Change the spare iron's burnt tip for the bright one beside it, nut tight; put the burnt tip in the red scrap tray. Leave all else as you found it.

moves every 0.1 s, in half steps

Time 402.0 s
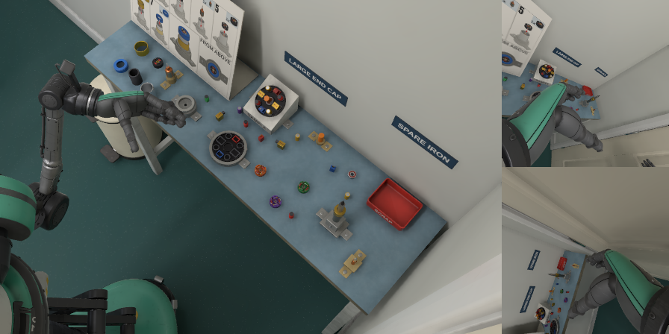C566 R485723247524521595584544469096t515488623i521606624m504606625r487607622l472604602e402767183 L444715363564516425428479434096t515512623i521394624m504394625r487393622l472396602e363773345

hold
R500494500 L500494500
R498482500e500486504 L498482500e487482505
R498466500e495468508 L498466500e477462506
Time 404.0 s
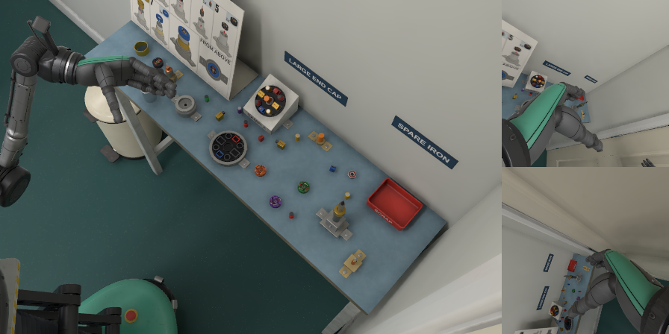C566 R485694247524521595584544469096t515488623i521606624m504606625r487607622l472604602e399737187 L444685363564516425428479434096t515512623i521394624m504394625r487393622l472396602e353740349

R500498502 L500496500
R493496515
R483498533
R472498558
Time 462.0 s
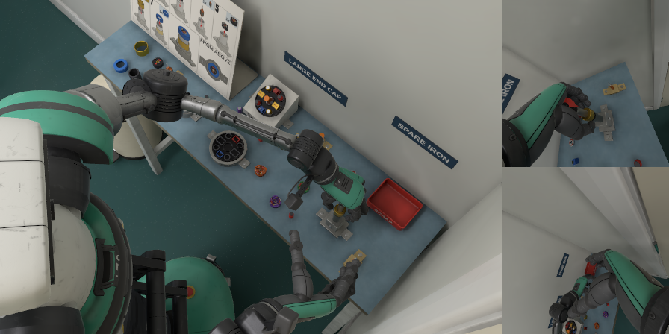C566 R521694296524521595584544469096t515488623i521606624m504606625r487607622l472604602e450740220 L540762337500600500410500544032t515477624i524430625m506430625r490459566l479461560e444719388

L500498500500576502500
L500498502500592500500
L500500500500596500500
L500500500500596500500
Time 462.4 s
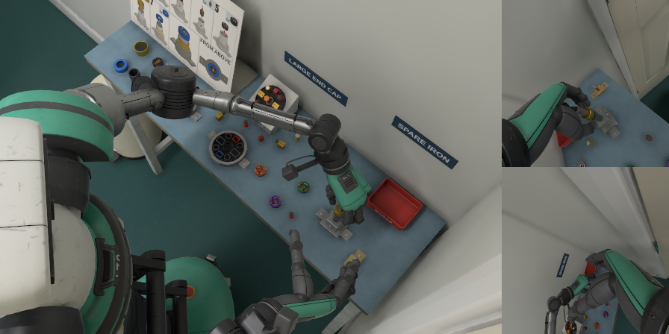C566 R521694296524521595584544469096t515488623i521606624m504606625r487607622l472604602e450740220 L539762338500600501449499586033t515477624i524430625m506429625r490459566l479461560e451715386

L500498498498598500500
L500498498498598500500
L500500498500596500500
L500500498502596500500
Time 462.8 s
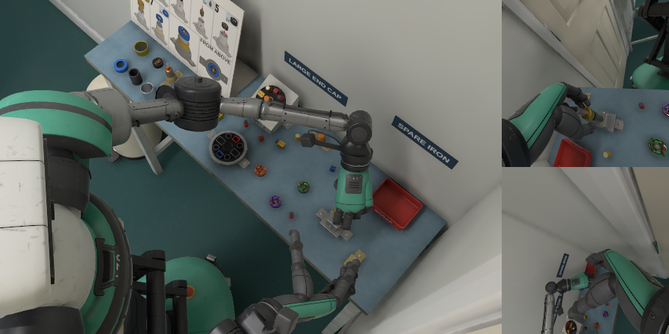C566 R521694296524521595584544469096t515488623i521606624m504606625r487607622l472604602e450740220 L540762337500600499514501599033t515477624i524430625m506429625r490459566l479461560e466709375

L500500500502590500500
L498498500502560500500
hold
L498500504502504500500
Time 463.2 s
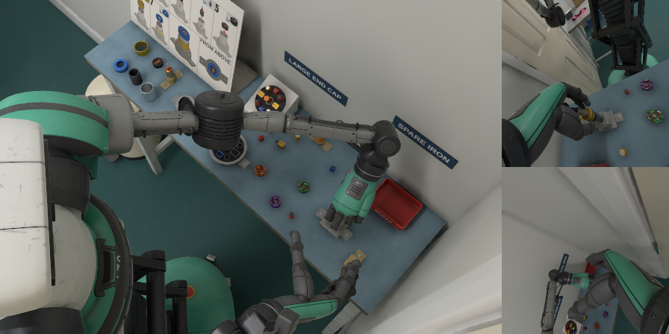C566 R521694295524521595584544469096t515488623i521606624m504606625r487607622l472604602e450740220 L540762337500600499554500584033t515477624i524430625m506429625r490459566l479461560e475701362

hold
hold
Lt500498500i500502500m500503500
Lt500496500i500505500m500505500
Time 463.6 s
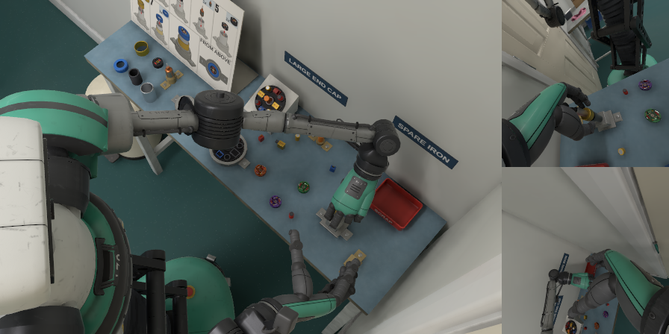C566 R521694296524521595584544469096t515488623i521606624m504606625r487607622l472604602e450740220 L539762338500600500554500584032t515477624i524430625m506429625r490459566l479461560e475701362

Lm500505500
L500500500t500496500i500505500m500505500
Lt500497500i500505500m500505500
Lt500497500i500505500m500505500
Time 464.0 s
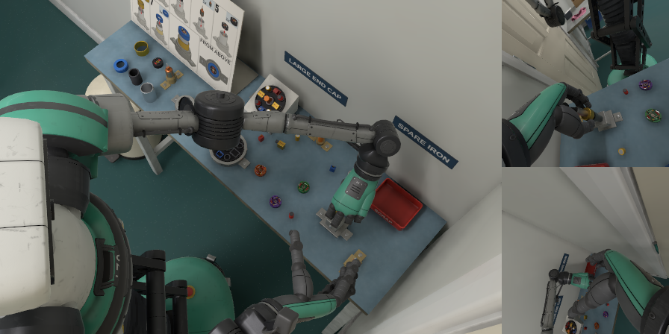C566 R521694296524521595584544469096t515488623i521606624m504606625r487607622l472604602e450740220 L540762338500600500554500584022t515473624i524436625m506436625r490459566l479461560e476700362

Lt500502500i500505500m500502500
Lt500498499i499501499
Lt500492498i499502498m500503498r500500498l500500498
Lt501489498i499503499m500504498r500500497
L500500500500494500500t501492498m500503498l501500497
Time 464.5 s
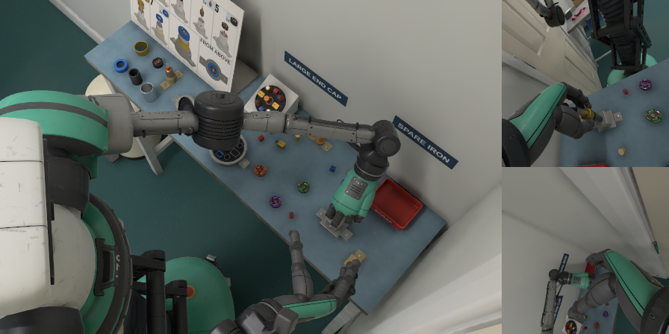C566 R521694296524521595584544469096t515488623i521606624m504606625r487607622l472604602e450740220 L539762338500600500554500584019t515472624i524437625m506437625r490459564l479461558e475701362

L500500500500458500500t501494499r500500497
L500500500500420500500t501494499m500504499r500500497l501499497
L500498502500398498500t500492498i499504498
L500498502498392498500t500491498i499505498m500504499r500500497l500500498e413548588
